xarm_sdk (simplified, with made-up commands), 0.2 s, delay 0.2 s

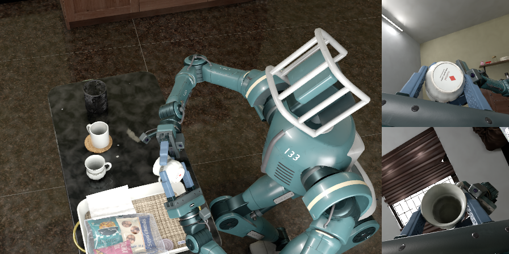R 448 -43 294, 34 94 -6, -24 3 -97, 65. L 435 -26 302, 15 -76 63, -84 -43 -32, 65. Camera 717 821 1483, -24 -62 -74, -95 31 5
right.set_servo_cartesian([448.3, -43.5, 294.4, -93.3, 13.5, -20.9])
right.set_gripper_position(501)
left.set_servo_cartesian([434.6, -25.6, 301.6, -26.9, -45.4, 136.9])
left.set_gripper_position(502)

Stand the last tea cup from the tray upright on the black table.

right.set_servo_cartesian([448.3, -43.5, 294.4, -93.4, 13.6, -20.8])
right.set_gripper_position(426)
left.set_servo_cartesian([433.6, -25.4, 301.8, -26.8, -45.3, 136.8])
left.set_gripper_position(665)
